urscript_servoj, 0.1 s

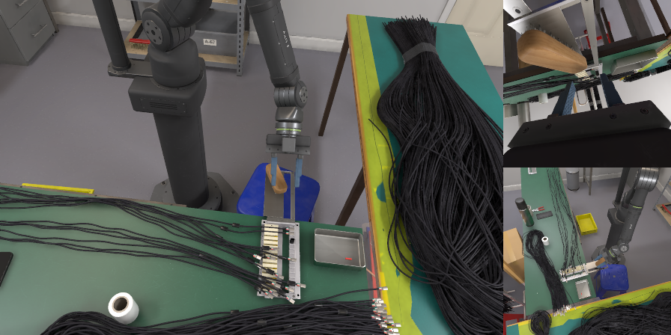R joints 29 44 111 -97 39 147, 396 -367 74, 5 -74 -67, 100 5 3, 49. Camera 338 -905 793, -4 62 -78, 99 11 4
servoj([0.5048, 0.7593, 1.9293, -1.6898, 0.6808, 2.5602])
rq_move(141)

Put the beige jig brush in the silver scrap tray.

servoj([0.5483, 0.6870, 2.0405, -1.9190, 0.5280, 2.5727])
rq_move(134)
